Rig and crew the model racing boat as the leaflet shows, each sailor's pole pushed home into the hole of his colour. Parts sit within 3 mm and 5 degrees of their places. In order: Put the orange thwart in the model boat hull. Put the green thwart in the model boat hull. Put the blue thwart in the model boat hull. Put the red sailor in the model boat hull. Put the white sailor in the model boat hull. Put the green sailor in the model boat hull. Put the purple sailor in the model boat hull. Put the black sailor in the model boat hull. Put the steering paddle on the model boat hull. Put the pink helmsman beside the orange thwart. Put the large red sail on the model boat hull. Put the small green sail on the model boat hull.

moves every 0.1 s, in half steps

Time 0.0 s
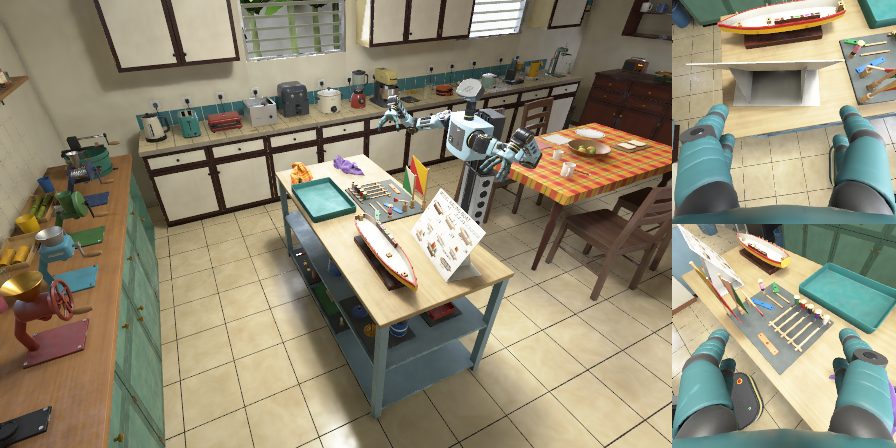C535 R584706829477560423406508534112t519434631i519566631m481566631r481434631e641728901 L689700645441578479475507596112t519566631i519434631m481434631r481566631e763706698

R501500503t500501500i500499500m500499500r500501500 L501498503
R505504515t500512500i500488500m500488500r500512500
R506510534
R510520564t500511500i500489500m500489500r500511500
R513530590t500511499i500490499m500490499r500510499
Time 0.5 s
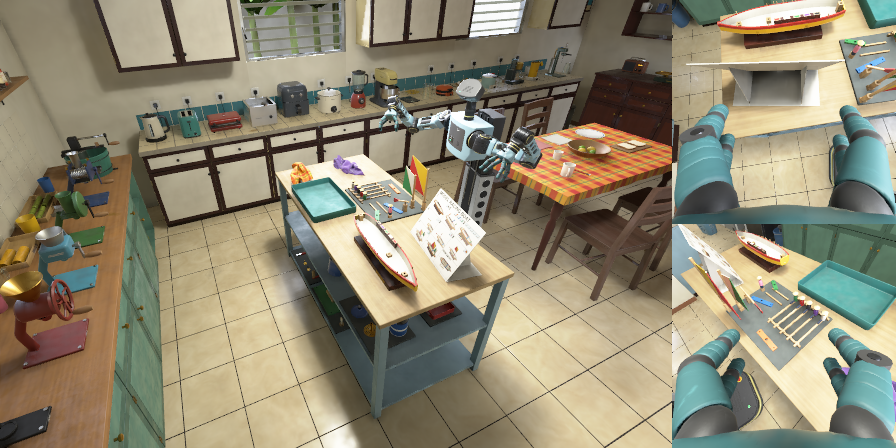C535 R585708835477559423406508534090t519447631i519553632m481553632r481447632e644729904 L689700645441578479475507596112t519566631i519434631m481434631r481566631e763706698

R514536606t500511500i500489500m500489500r500511500 L503498503
R514538610t500511500i500489500m500489500r500511500
R513534597t500512500i500489500m500489500r500511500e553512535
R511528577t500512500i500489500m500489500r500511500
R508518552t500512500i500489500m500489500r500511500
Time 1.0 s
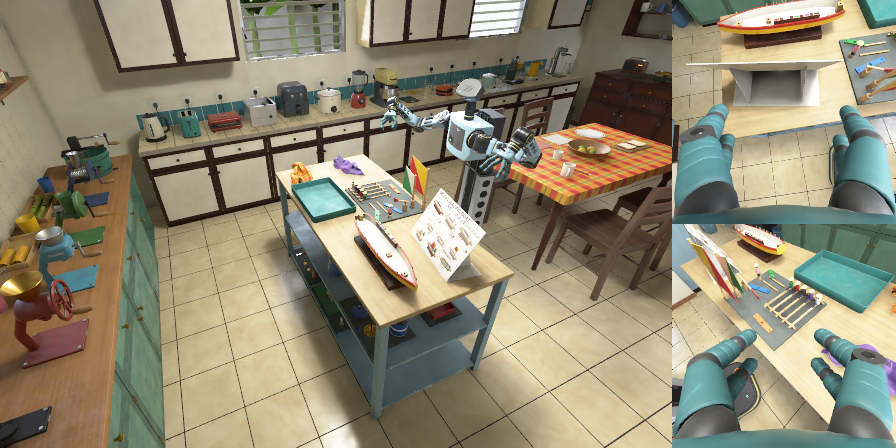C535 R587715855477559423406508534056t519466631i519538631m481538631r481462631e656731913 L689700645441578479475507596112t519566631i519434631m481434631r481566631e763706698

Rt500512500i500488500m500488500r500512500
R504504512t500505500i500488500m500488500r500512500
Rt500505500i500495500m500495500r500505500
Rt500502499i500498499m500498499r500502499
Rt500507499i500493498m500493498r500507498
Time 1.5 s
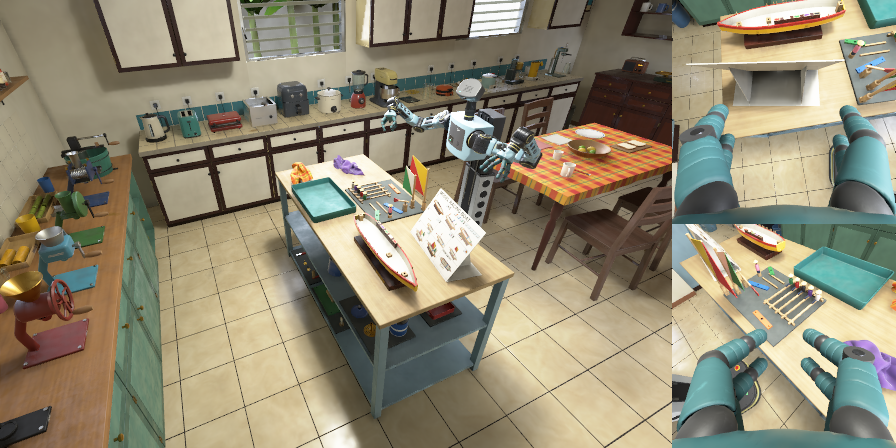C535 R588716857477560423406508534036t519475631i519527631m481527631r481473631e658732914 L689700645441578479475507596112t519566631i519434631m481434631r481566631e763706698

Rt500501500i500498500m500498500r500502500
Rt500504500i500493499m500493499r500507499
Rt500497501i500501501m500501501r500499501
R501498503t500498500
hold
Ri500501500m500501500r500499500
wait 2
B500500501
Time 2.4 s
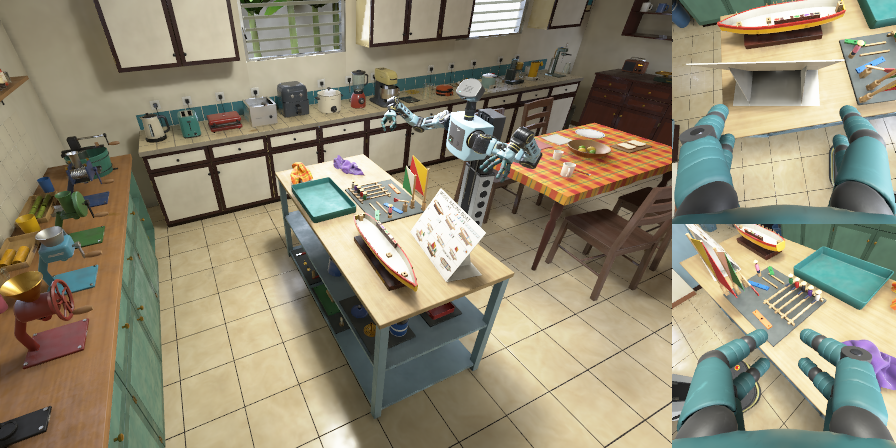C535 R587716858477560423406508534032t519476631i519524631m481524631r481476631e657732914 L689700645441578479475507596112t519566631i519434631m481434631r481566631e763706698

B500501507
B500502519
B501504532
B501505544
B501506553
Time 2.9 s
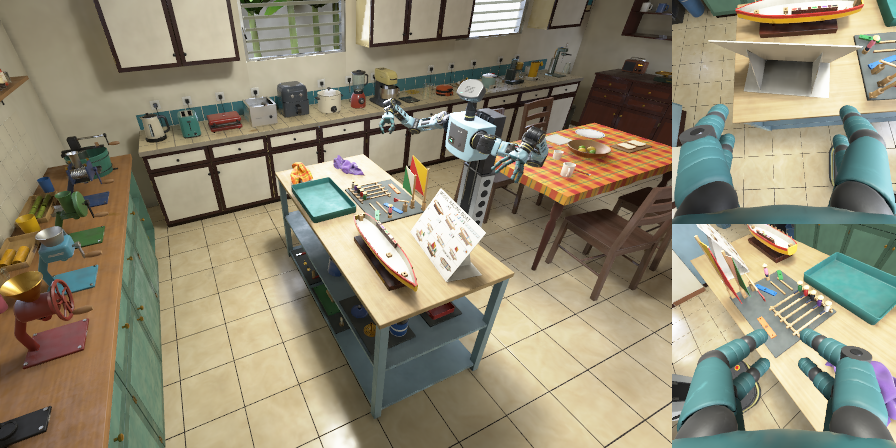C535 R583716841486560421403508524032t519476631i519524631m481524631r481476631e648732906 L707700641444578472464507593112t519566631i519434631m481434631r481566631e772706701

B501507562
B502508569
B502509573
B501509575
B501509575
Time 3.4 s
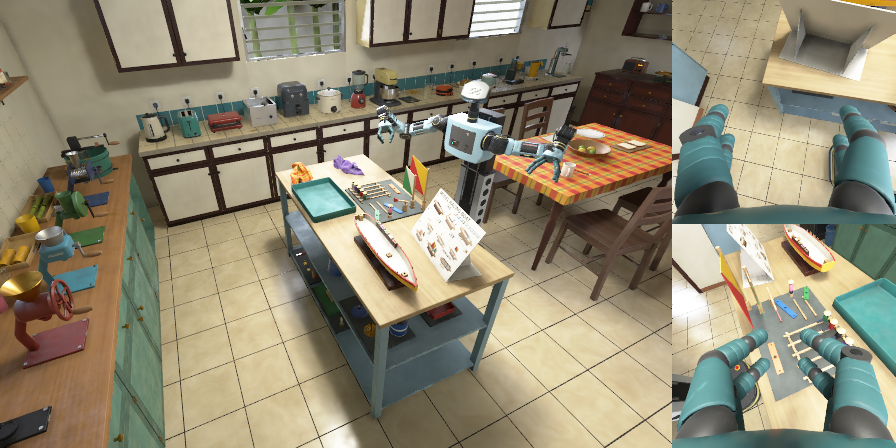C535 R579716798507560420400508497032t519476631i519524631m481524631r481476631e625732880 L752700639453578458441507580112t519566631i519434631m481434631r481566631e798706714

B501509573
L503498503 B501508568
B501507561
R500500504 B502506552
B501505542
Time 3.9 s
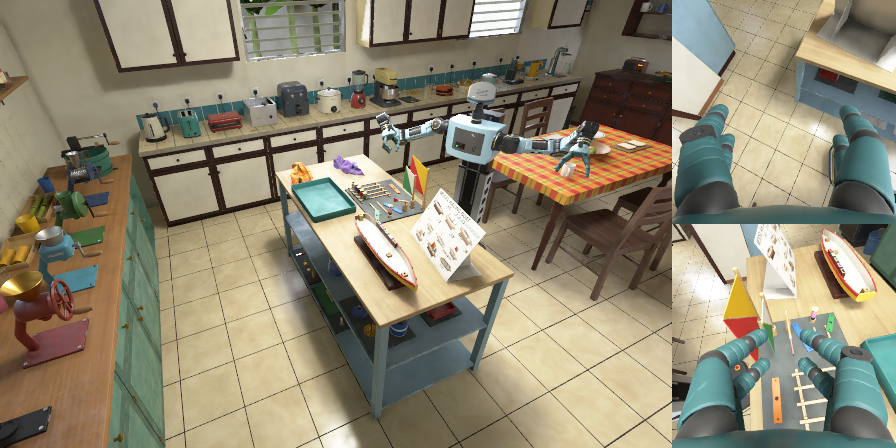C535 R585716762526560424404508474032t519476631i519524631m481524631r481476631e610732851 L791700647464578448424507564112t519566631i519434631m481434631r481566631e819706732

B501504531
B501502519
hold
hold
hold
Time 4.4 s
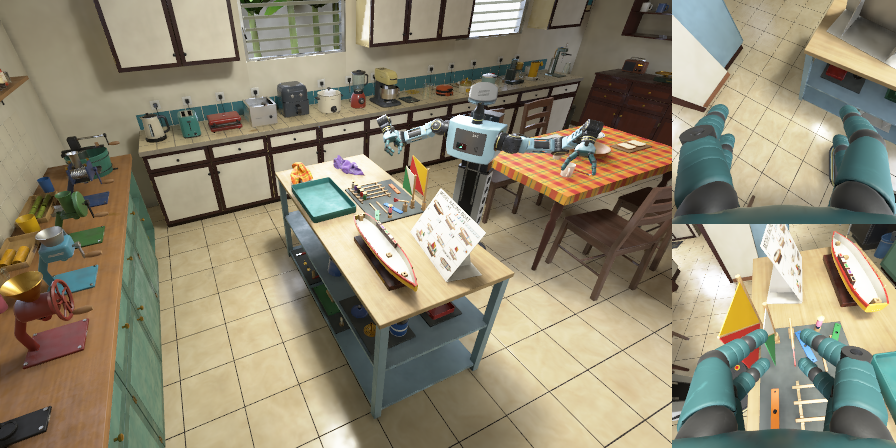C535 R587716755529560425405508469032t519476631i519524631m481524631r481476631e607732842 L798700650467578447421507560112t519566631i519434631m481434631r481566631e823706738

hold
hold
R505518508507500505500
R506540517515500512500
R509568527525502520500
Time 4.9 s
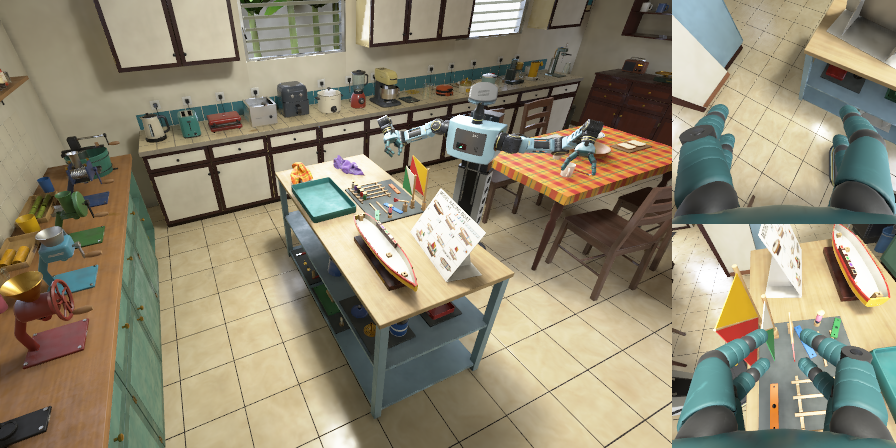C535 R587720756527564428405506470032t519476631i519524631m481524631r481476631e608732844 L798700650467578447421507560112t519566631i519434631m481434631r481566631e823706738

R513586533531502525500
R516598538537502527500
R517602541538502529500
R517606541540502530500
R517606541540502530500e523502536
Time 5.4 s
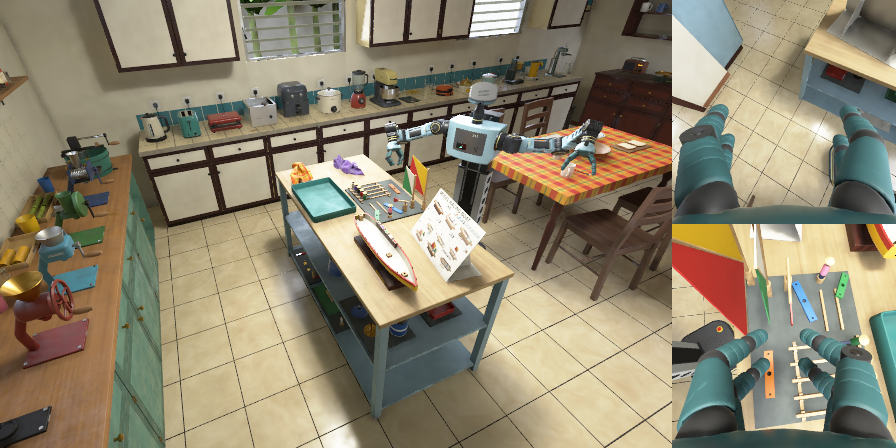C535 R590742764510584447404494472032t519476631i519524631m481524631r481476631e612732853 L798700650467578447421507560112t519566631i519434631m481434631r481566631e823706738

R517606541540502530500e520502531
R517606541538502529500
R517606541538502529500
R517604539539502527500
R516596536535502526500
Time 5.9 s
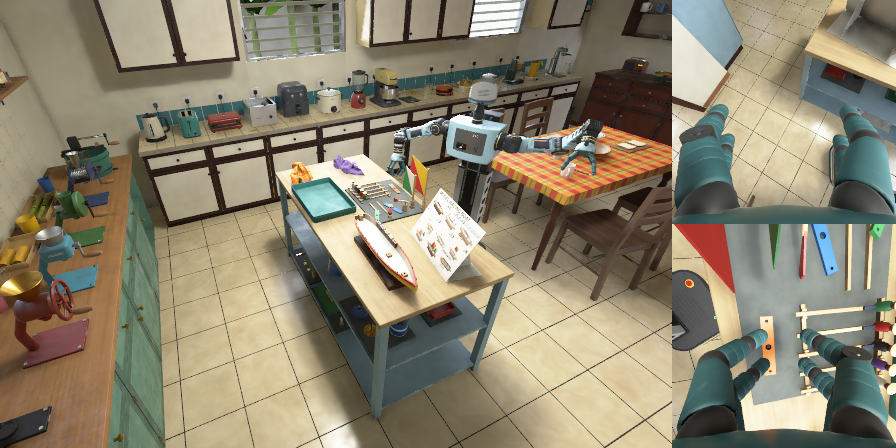C535 R593764773490596473406482470032t519476631i519524631m481524631r481476631e616731859 L798700650467578447421507560112t519566631i519434631m481434631r481566631e823706738

R514584531532502523500
R510562525523502517500e500498500
R508542518517502513500
R505526510
R503516508505500504500
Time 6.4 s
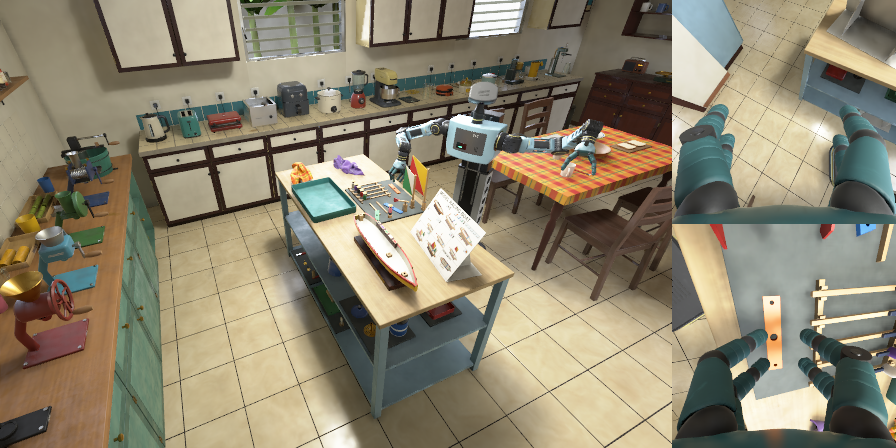C535 R595776777480597487408476468032t519476631i519524631m481524631r481476631e616730860 L798700650467578447421507560112t519566631i519434631m481434631r481566631e823706738

hold
hold
hold
hold
R497508501505500493500
R497518501509500488500
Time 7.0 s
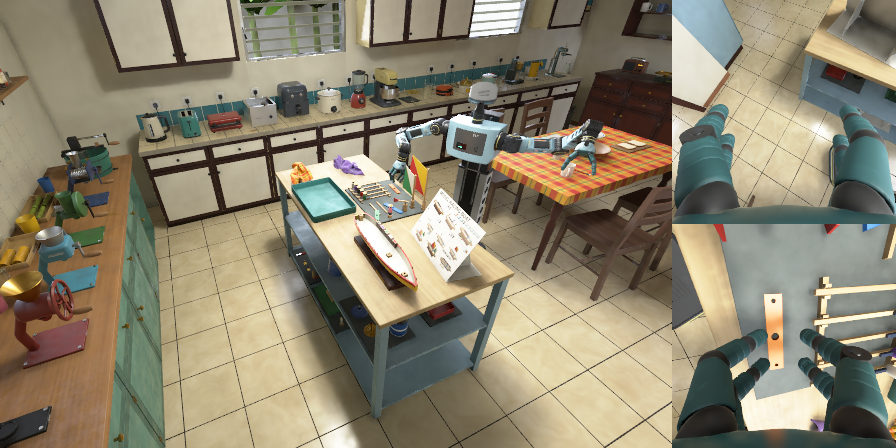C535 R595777778481598489408478467032t519476631i519524631m481524631r481476631e616731859 L798700650467578447421507560112t519566631i519434631m481434631r481566631e823706738

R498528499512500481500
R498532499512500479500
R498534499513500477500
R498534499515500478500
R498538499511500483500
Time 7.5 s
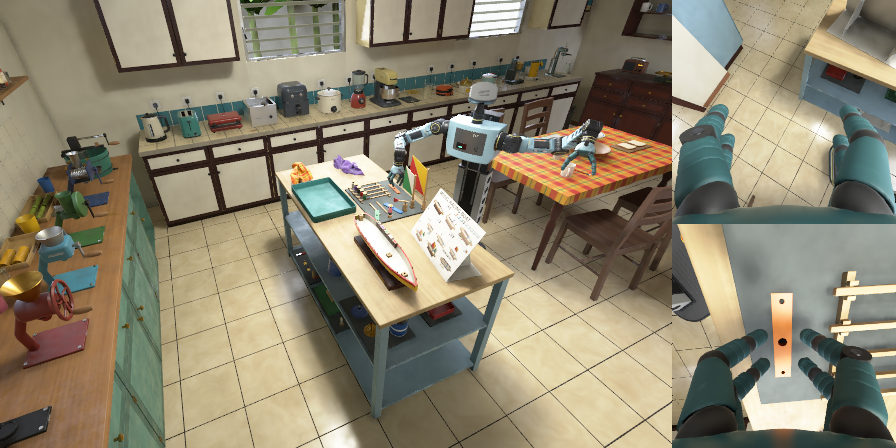C535 R595784777497600498406496466032t519476631i519524631m481524631r481476631e615736853 L798700650467578447421507560112t519566631i519434631m481434631r481566631e823706738

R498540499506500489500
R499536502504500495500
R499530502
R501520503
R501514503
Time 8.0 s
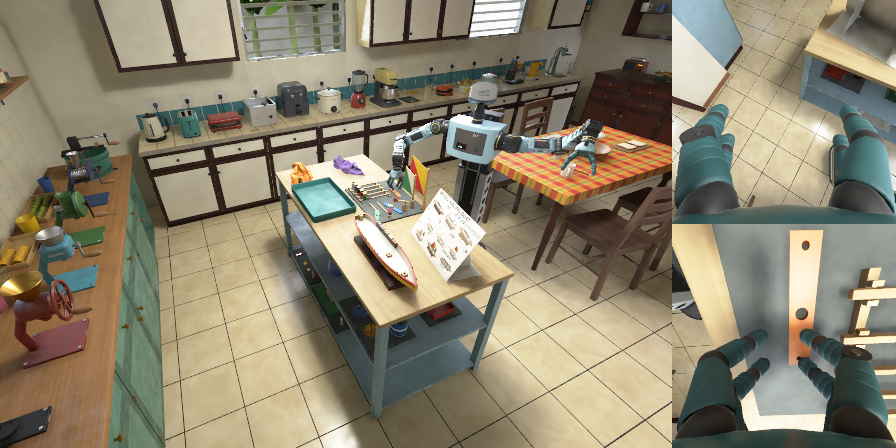C535 R594790777500600501406500466032t519476631i519524631m481524631r481476631e615738850 L798700650467578447421507560112t519566631i519434631m481434631r481566631e823706738

hold
hold
R499508502
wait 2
R499488502
R499466502i500501501e494496498
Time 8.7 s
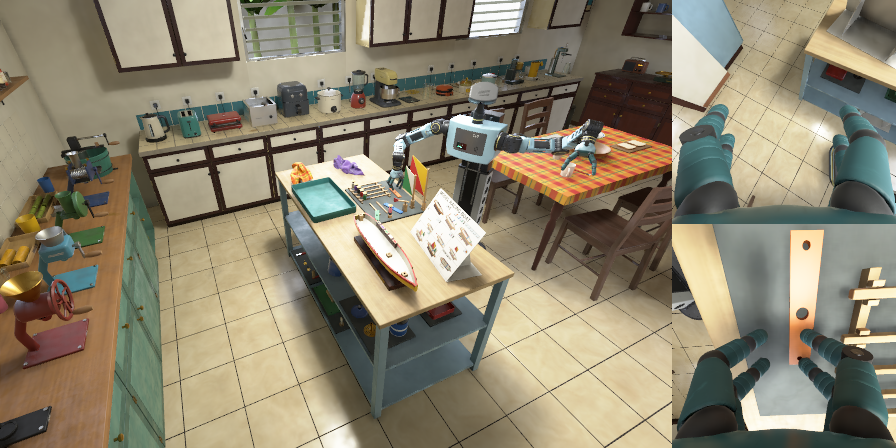C535 R594789777499600500406500466033t519476631i519525631m481525631r481476631e615738851 L798700650467578447421507560112t519566631i519434631m481434631r481566631e823706738

R499446502e493492497
R501438503499500497500
R501444503
R499454502i500499500e485478499
R500470500e485478499
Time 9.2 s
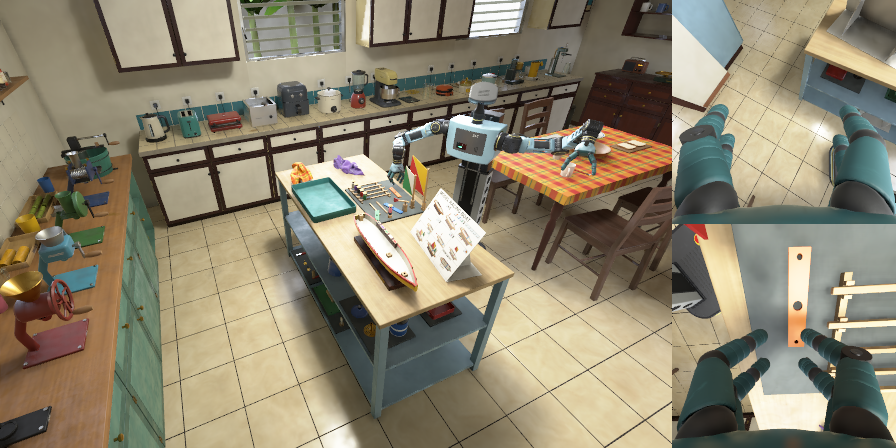C535 R594778777500600500406500466033t519476631i519525631m481525631r481476631e613736851 L798700650467578447421507560112t519566631i519434631m481434631r481566631e823706738

R500482500e487478499
R499490502
hold
hold
hold
R500500496495500507500
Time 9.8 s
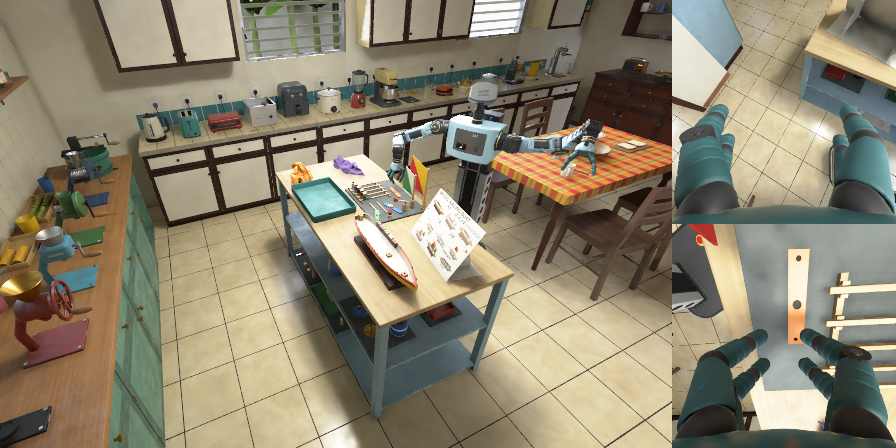C535 R594777777501600500406501466033t519476631i519524631m481525631r481476631e612733851 L798700650467578447421507560112t519566631i519434631m481434631r481566631e823706738

R497500490490500515500
R496498483484500526500
R493498480477500532500
R493498480477500534500
R494498483477500532500
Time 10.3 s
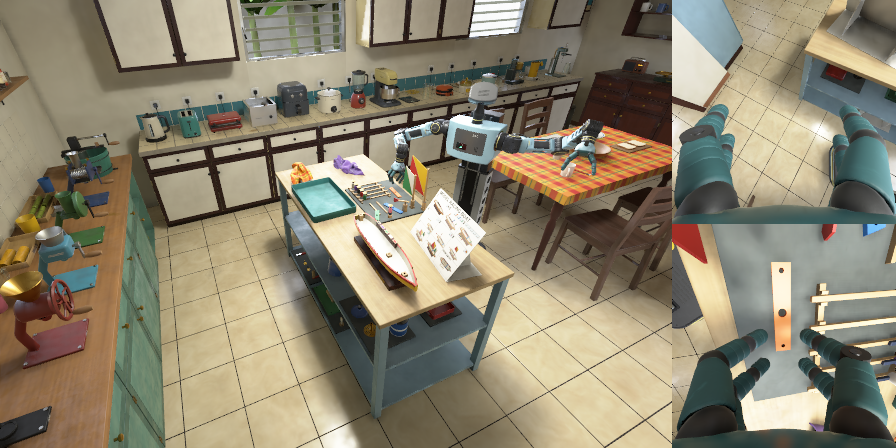C535 R593777774483598489407481468033t519476631i519524631m481524631r481476631e613730855 L798700650467578447421507560112t519566631i519434631m481434631r481566631e823706738

R495498485482500525500
R498498489487498517500
R498500493492498510500
hold
R498500499499500504500
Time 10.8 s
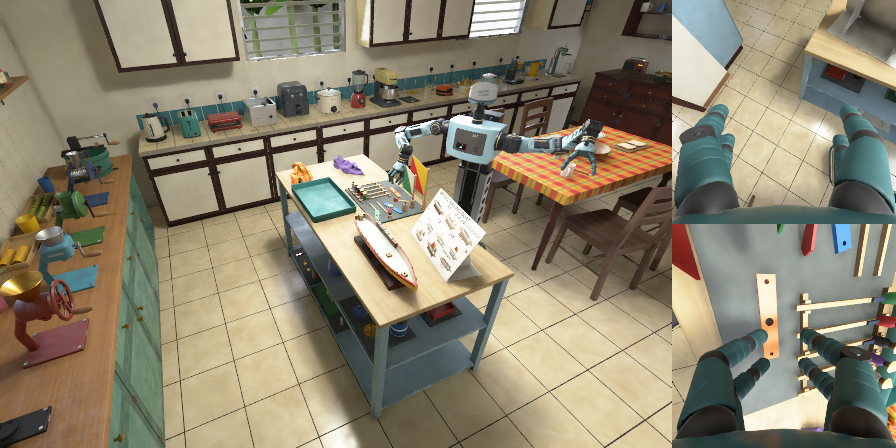C535 R592776771471594480411466469032t519476631i519524631m481524631r481476631e613728858 L798700650467578447421507560112t519566631i519434631m481434631r481566631e823706738

hold
hold
hold
R499506502503500493500
R499514502508500486500
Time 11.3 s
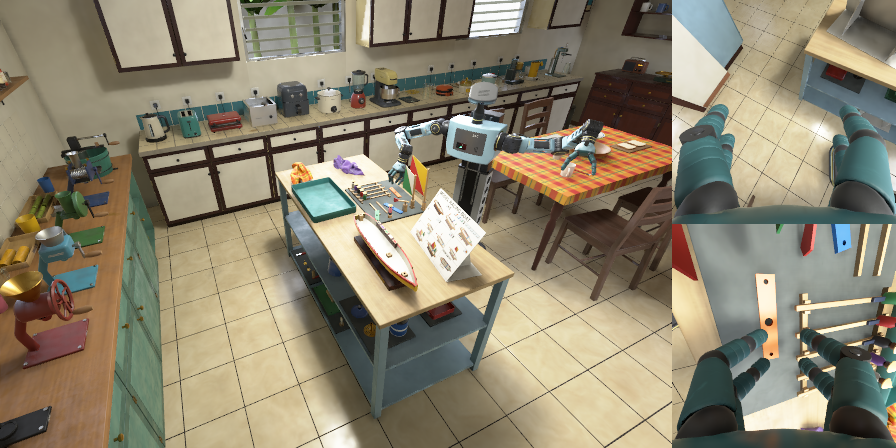C535 R592777771472594481411468469032t519476631i519524631m481524631r481476631e613728858 L798700650467578447421507560112t519566631i519434631m481434631r481566631e823706738

R497520501512500479500
R497522501515500478500
R498522499517500477500
R500522500517500477500
R500522500516500476500
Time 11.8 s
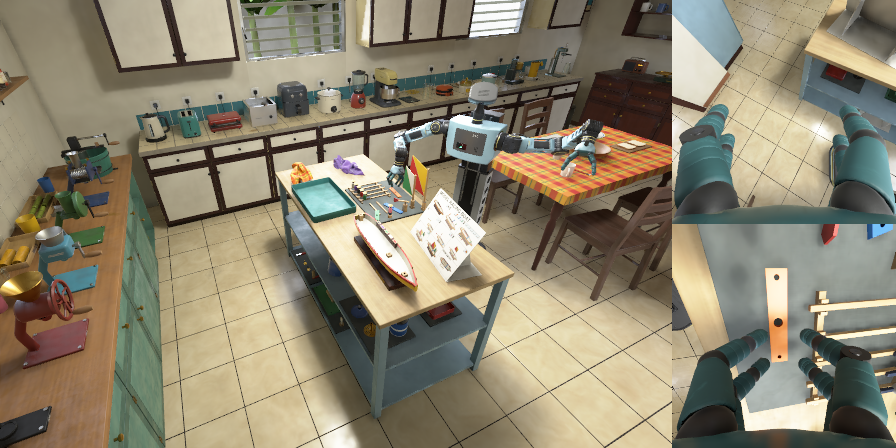C535 R592782771488599492407486467032t519476631i519524631m481524631r481476631e612734851 L798700650467578447421507560112t519566631i519434631m481434631r481566631e823706738

R498524499515500478500
R498530499513500482500
R500536500510500485500
R500536500
R501532503
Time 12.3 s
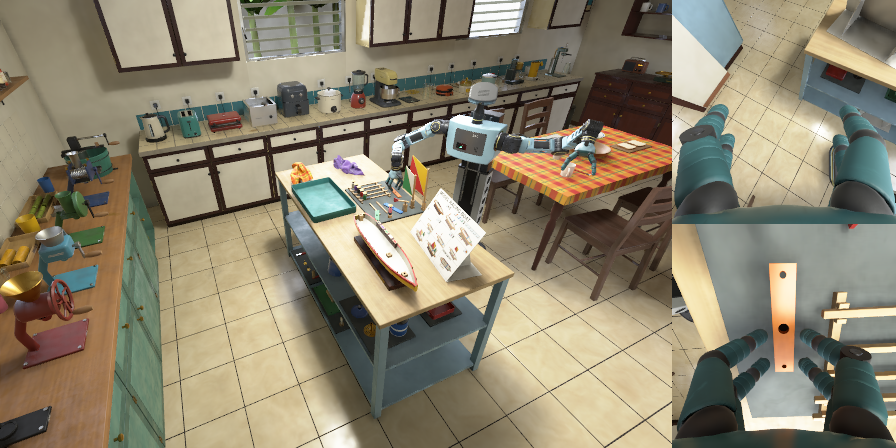C535 R592788771500600500406500466032t519476631i519524631m481524631r481476631e612739845 L798700650467578447421507560112t519566631i519434631m481434631r481566631e823706738

R501522503
R501514503e507510498
R499508502
hold
hold
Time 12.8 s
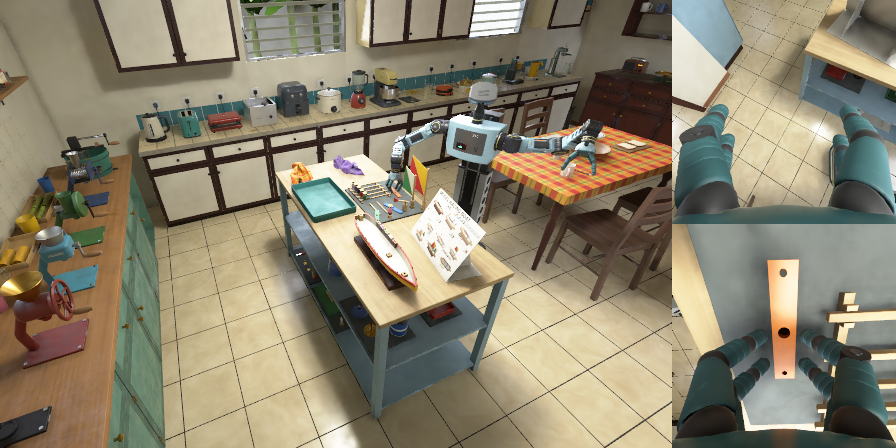C535 R592791771500600500406500466032t519476631i519524631m481524631r481476631e613740844 L798700650467578447421507560112t519566631i519434631m481434631r481566631e823706738

hold
Rt500505500i500494500m500495500r500505500
hold
Ri500494500m500495500r500505500
Rt500505500i500494500m500495500r500505500
Ri500494500m500495500r500505500
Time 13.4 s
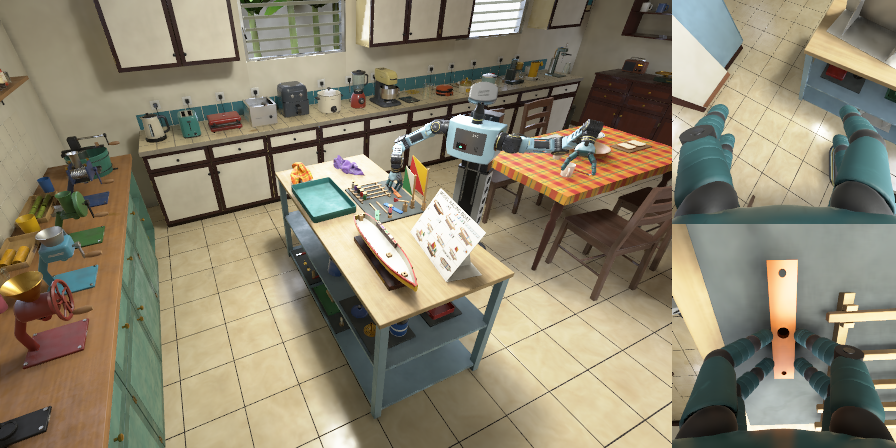C535 R592791771500600500406500466020t519482631i519518632m481518631r481481631e613740844 L798700650467578447421507560112t519566631i519434631m481434631r481566631e823706738

Rt500505500i500499500m500495500r500505500
Rt500501500i500497499m500499500r500502500
Rt500505498i500489496m500492497r500509497
hold
Rt500505498i500490497m500491497r500509497
Rt500504499i500493498m500494498r500506498
